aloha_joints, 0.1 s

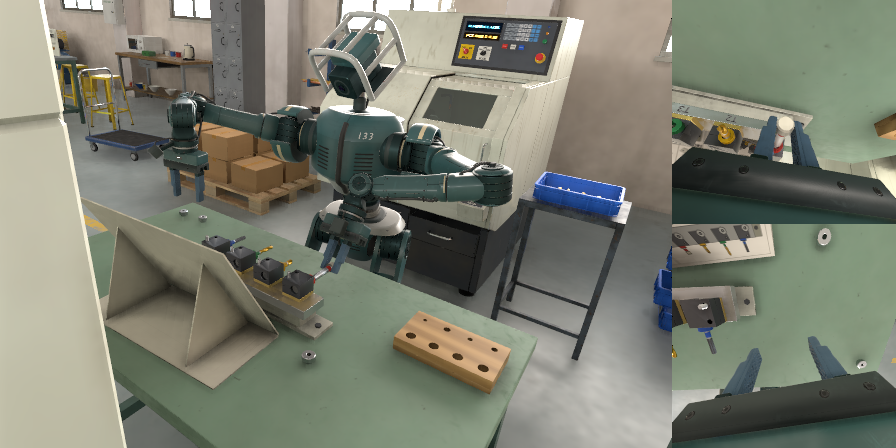R joints 116 61 -104 103 -77 96 41, 439 -313 182, 0 -1 -100, 0 -100 1, 66. L joints 97 45 -103 129 -126 73 -99, 451 119 89, 56 -11 -82, 19 98 0, 21. Torso joints 361. Base. Camera 1327 496 631, -84 -35 -41, -41 91 6
[1.688, 0.781, -1.794, 2.250, -2.200, 1.267, -1.731, 0.19, 2.018, 1.072, -1.809, 1.798, -1.336, 1.682, 0.716, 0.60, 0.361, 0.000, 0.000, 0.000]

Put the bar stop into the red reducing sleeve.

[1.689, 0.775, -1.793, 2.239, -2.200, 1.264, -1.740, 0.00, 2.018, 1.072, -1.809, 1.798, -1.336, 1.682, 0.716, 0.60, 0.361, 0.000, 0.000, 0.000]
